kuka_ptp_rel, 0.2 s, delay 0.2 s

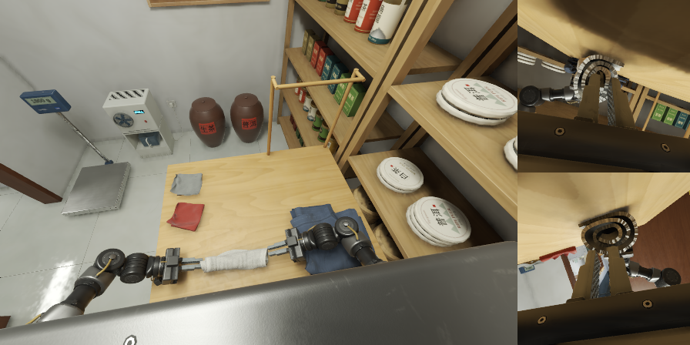R joints -3 17 -10 78 -78 -5 172, 294 -86 851, 0 92 -40, -99 4 11, 13. L joints 2 33 -24 70 -71 17 172, 292 192 836, 0 -92 -39, 99 6 -16, 11. Torso joints 937. Base. Head -9 54. Camera 122 -11 1623, 58 -9 -81, -15 -99 0

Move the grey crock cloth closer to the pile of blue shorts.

R: PTP_REL {A1 -0.36, A2 0.88, A3 -0.98, A4 2.50, A5 1.06, A6 -0.45, A7 -2.45}
L: PTP_REL {A1 -0.31, A2 0.75, A3 0.31, A4 0.41, A5 -0.05, A6 0.42, A7 -0.71}
